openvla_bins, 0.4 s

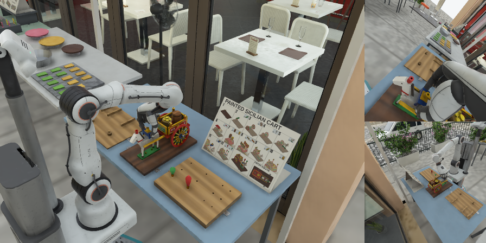R -166 48 1477, -4 82 57, -71 -43 56, 27, tips 21 34 176, 21 99 178, 9 64 89, -14 61 79, -31 59 72. Base. Camera 1048, 3 -81 -59

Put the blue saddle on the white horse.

129 136 134 128 128 128 21 128 128 128 128 128 128 128 128 128 128 128 128 128 128 128 128 128 128
